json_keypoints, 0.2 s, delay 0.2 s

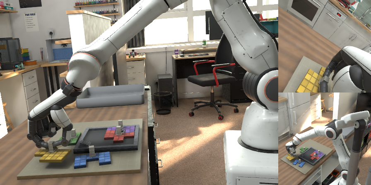R 701 167 51, 0 -1 -100, 100 8 0, 1, tips 25 49 154, 26 79 156, 9 62 98, -14 57 88, -29 54 78. Camera 209 899 389, 26 -94 -21, -97 -25 -7
{"arm": {"points": [700.5, 167.4, 171.5, 690.2, 165.7, 51.5, 710.9, 167.5, 51.5], "thumb": [24.9, 48.6, 153.8], "index": [26.0, 79.4, 156.1], "middle": [9.5, 61.8, 97.7], "ring": [-13.8, 57.2, 87.8], "little": [-29.0, 54.4, 77.8]}}

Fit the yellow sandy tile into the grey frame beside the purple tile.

{"arm": {"points": [696.2, 142.2, 206.3, 686.1, 138.5, 86.4, 705.2, 144.5, 86.3], "thumb": [26.4, 60.2, 148.6], "index": [28.8, 67.5, 149.4], "middle": [9.4, 62.0, 98.4], "ring": [-14.1, 57.5, 88.4], "little": [-28.1, 54.4, 77.3]}}
